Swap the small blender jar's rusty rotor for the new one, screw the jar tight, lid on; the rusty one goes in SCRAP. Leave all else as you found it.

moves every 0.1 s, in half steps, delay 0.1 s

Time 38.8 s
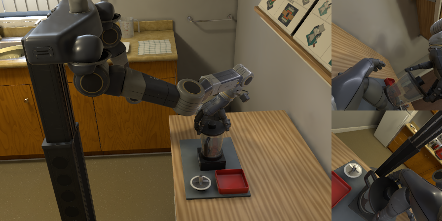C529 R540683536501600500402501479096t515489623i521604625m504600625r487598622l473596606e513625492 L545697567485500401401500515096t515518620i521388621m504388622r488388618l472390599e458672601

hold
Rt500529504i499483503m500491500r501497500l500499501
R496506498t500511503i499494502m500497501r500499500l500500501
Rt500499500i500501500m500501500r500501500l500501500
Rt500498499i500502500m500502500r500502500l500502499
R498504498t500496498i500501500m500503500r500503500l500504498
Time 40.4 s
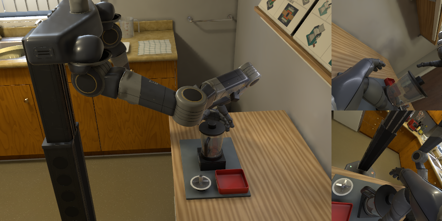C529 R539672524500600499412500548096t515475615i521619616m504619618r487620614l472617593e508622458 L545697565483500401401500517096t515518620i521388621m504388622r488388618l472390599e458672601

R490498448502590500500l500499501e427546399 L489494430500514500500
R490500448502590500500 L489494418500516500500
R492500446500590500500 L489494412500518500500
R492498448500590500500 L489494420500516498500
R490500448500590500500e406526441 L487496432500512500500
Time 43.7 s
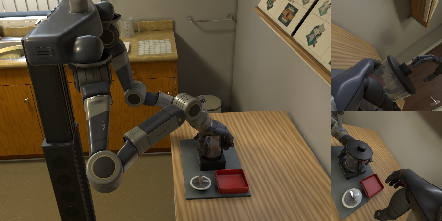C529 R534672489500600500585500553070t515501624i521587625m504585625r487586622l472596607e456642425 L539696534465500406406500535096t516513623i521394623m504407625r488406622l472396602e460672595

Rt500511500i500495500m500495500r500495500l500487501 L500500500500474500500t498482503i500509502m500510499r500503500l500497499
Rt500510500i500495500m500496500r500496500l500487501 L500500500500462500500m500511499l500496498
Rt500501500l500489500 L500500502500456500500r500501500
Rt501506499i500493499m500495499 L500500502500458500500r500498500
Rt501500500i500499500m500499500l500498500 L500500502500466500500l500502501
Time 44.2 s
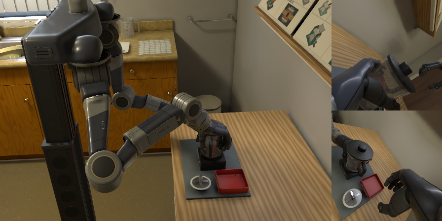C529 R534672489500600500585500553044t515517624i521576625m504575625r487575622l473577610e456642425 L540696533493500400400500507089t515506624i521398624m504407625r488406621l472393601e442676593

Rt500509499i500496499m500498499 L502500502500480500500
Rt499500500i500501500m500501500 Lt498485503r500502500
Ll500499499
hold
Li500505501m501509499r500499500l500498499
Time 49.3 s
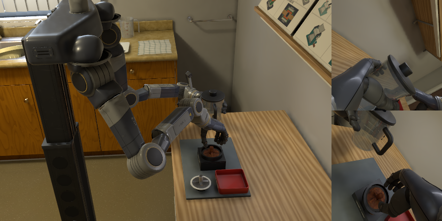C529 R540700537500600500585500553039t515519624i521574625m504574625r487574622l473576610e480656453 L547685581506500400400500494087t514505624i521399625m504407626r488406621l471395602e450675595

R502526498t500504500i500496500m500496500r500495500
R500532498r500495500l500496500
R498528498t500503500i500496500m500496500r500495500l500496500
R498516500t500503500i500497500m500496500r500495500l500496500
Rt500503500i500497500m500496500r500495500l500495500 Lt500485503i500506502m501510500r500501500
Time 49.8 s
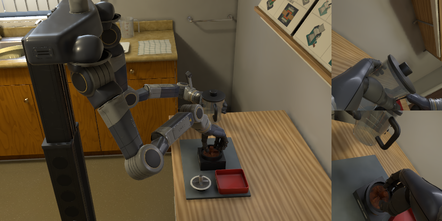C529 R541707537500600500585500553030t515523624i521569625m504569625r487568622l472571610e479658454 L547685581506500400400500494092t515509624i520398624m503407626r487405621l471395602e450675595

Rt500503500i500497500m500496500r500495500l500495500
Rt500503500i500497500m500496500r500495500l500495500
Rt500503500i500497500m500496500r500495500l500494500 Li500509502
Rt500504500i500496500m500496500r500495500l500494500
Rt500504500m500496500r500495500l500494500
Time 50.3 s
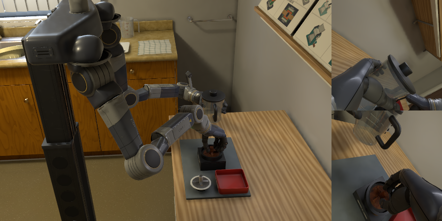C529 R541707537500600500585500553019t515528624i521564625m504562625r487559622l472562610e478658454 L547685581506500400400500494091t514508624i521398624m504407626r488405621l471395602e450675595

Rt500504500i500496500m500496500r500495500l500494500
Rt500504500i500496500m500496500r500495500l500494500
Rt500501500i500496500m500496500r500495500l500494500
Rt500499500i500496500m500496500
Ri500501500m500496500
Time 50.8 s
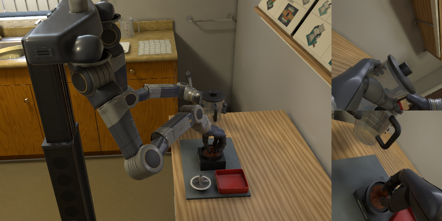C529 R541707537500600500585500553012t515531624i521560625m504556625r487552622l472554610e478658454 L547685581506500400400500494091t514508624i521398624m504407626r488405621l471395602e450675595

Rm500496500
Rt500502500i500499500m500501500
Rt500507499i500496499m500500499
Ri500495499l500501500
Rm500499500l501500500
R496498498i500495499r500499500
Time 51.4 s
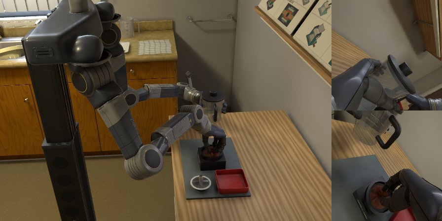C529 R541707537500600500585500553010t515532624i521559625m504554625r487551622l472553610e478658454 L547685581506500400400500494091t514508624i521398624m504407626r488405621l471395602e450675595

Rt501506499m500498500
Rt501507498m500498499
Ri499495498
hold
R498492500i499494498
R498478500t501507498
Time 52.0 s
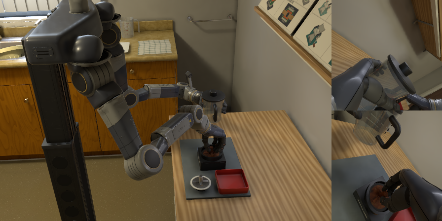C529 R541707536500600500585500553009t515532624i521559626m504554625r487550622l473553610e478658454 L547685581506500400400500494091t514508624i521398624m504407626r488405621l471395602e450675595

R498460498
R500444496e522478492
R506448478t501508498
R518470448t501509498i500493498
R529490422
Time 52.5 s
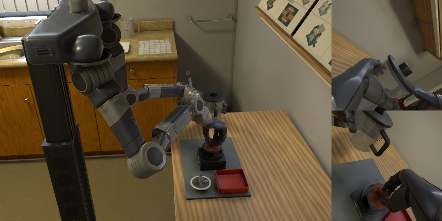C529 R541697535500600500585500553009t515532624i521559626m504554625r487550622l473553610e481654452 L547685581506500400400500494091t514508624i521398624m504407626r488405621l471395602e450675595

R533500410m500498499 L498496498
R533504406e480478454 Lt499487502r500499500
R535504406e484474458
R531514420e484482472
R520532440 Li500507502r500501500
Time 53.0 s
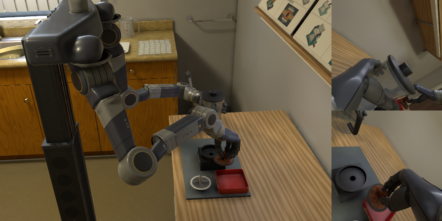C529 R552697508500600500585500553008t515533624i522559626m504554625r487550622l473553610e473649438 L547684581506500400400500494088t513506624i521399625m504407626r487405621l471395602e450675595

R510542464 Lt501488503
R502540486
R498528498498500500500
hold
R498500502 L498498500
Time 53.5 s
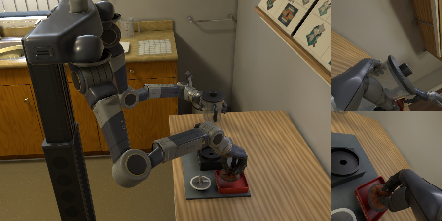C529 R554706501500600500585500553008t515533624i522559626m504554625r487550622l473553610e471651439 L547685581506500400400500494093t513510623i521398625m504407627r488406621l471395602e450675595

Lt502484503r500499500
hold
R500504502
R504516504
R506524506 Lt502487503i499508502r500501500
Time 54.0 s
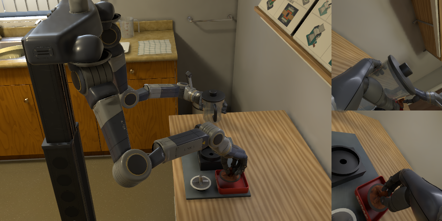C529 R554708502500600500585500553008t515533624i522559626m504554625r487550622l473553610e472651440 L547684581506500400400500494089t514507624i521398625m504408626r487405621l471395602e451675595

R502524504t502508497i499492497
R498518500
hold
R498500500
hold
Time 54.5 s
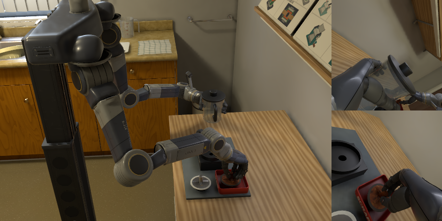C529 R555713502500600500585500553008t515533624i522558626m504553624r487550622l473553610e472652441 L547685581506500400400500494091t515509624i520398625m504407627r488406621l471395602e451675595

hold
R498500500t501505499i499496499m500499500
R498502500t500500501i500500501m500500501
Rt500498500i500502500m500502500r500502500l500502500
Rt500497500i500503500m500503500r500503500l500503500
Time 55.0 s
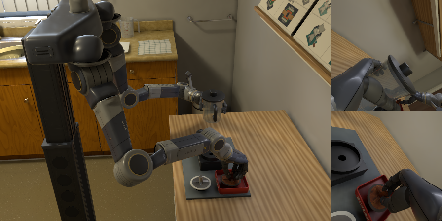C529 R555713502500600500585500553009t515532624i521559626m504553625r487550622l473553610e472652441 L547685581506500400400500494091t515509624i520398625m504407627r488406621l471395602e451675595

Rt500497499i500504499m500505499r500505500l500505500
R498496500t500493500i500508500m500512500r500507499l500511500
R498480500t500488500i500513500m500517501r500518500l500516500
R494460500t500490500r500515500e506486486 Lt500485503i500508502r500499500
R480450498t500496500m500509500l501509500e494486480
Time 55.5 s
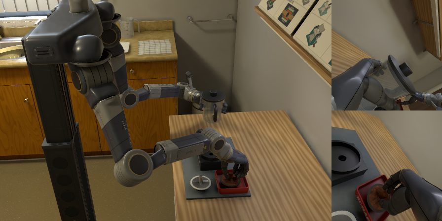C529 R555710502500600500585500553033t515522624i521570626m504568625r487564621l473567610e472651440 L547685581506500400400500494091t515509624i520398625m504407627r488406621l471395602e451675595

R460450496r500507500l500507499e476492478
R430468491r500505500e446506478
R404490487e418516479 Li500508502r500501500
R396500487e408514481
R402504489e414506485
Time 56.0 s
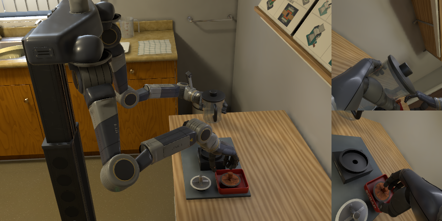C529 R541702501500600500585500553039t515520624i521574626m504574625r487574621l473576609e460652435 L547685581506500400400500494091t514508624i521398625m504407627r487405621l471395602e451675595

R430508493
R460512498
R482512500
hold
hold
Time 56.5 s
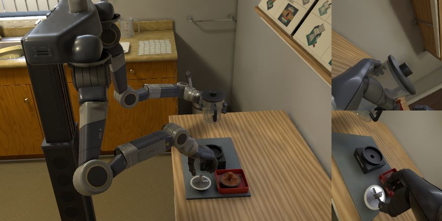C529 R525704499500600500585500553039t515520624i521574626m504574625r487574621l473576609e445653433 L547685581506500400400500494091t514508624i521398625m504407627r488406621l471395602e451675595

hold
R500516502t500504500i500494499m500497500r500496500l500495500
R504532504t500505500m500496500r500495500l500494500
R504538504t500505500i500494499r500495500
R502534502t500504500i500496500m500496500r500495500l500495500
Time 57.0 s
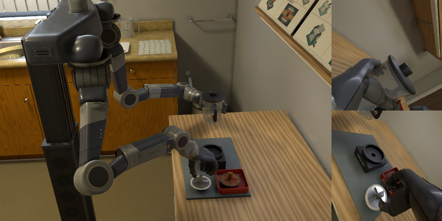C529 R526709500500600500585500553032t515523624i521569625m504571625r487571621l473571609e445655435 L547684581506500400400500494091t514508624i521398625m504407627r488406621l471395602e451675595

R500520500t500504500m500496500r500495500l500495500
R498506500i500497500m500496500r500495500
Rt500504500i500496500m500496500r500495500l500496500
Rt500504500m500496500r500495500l500496500
Rt500504500i500497500m500496500r500495500l500496500
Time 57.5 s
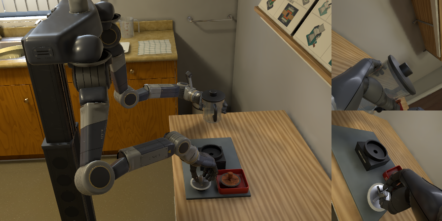C529 R527713500500600500584500554022t515528624i521565625m504566625r487564621l473566609e445655435 L547684581506500400400500494091t514508624i521398625m504407627r488406621l471395602e451675595

Rt500504500i500496500m500496500r500495500l500496500
Rt500504500m500496500r500495500l500496500
Rt500504500i500496500m500496500r500495500l500496500
Rt500499500i500501500m500496500r500495500l500496500
Rm500496501r500495500l500496500
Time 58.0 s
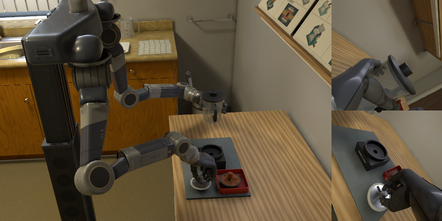C529 R527713500500600500585500553012t515532625i521560625m504559625r487555622l472559609e445655435 L547685581506500400400500494091t514508624i521398625m504407627r488406621l471395602e451675595

Rm500496501l500496500
Rm500495500l500496500
Rm500494499
Rt500506499i499498500m500499499r500501500l500501500
R496496500t501507498m500500499
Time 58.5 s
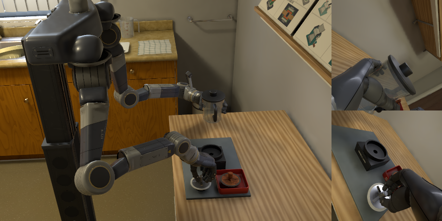C529 R527713500500600500585500553011t515531625i521561625m504553625r487551622l472553609e445655435 L547685581506500400400500494091t514508624i521398625m504407627r488406621l471395602e451675595

R498482500t500506499l500501500
R498466500i500496499m500499499
R498444502m500499500
R500428506t500504499i500495498
R508434528t501505499
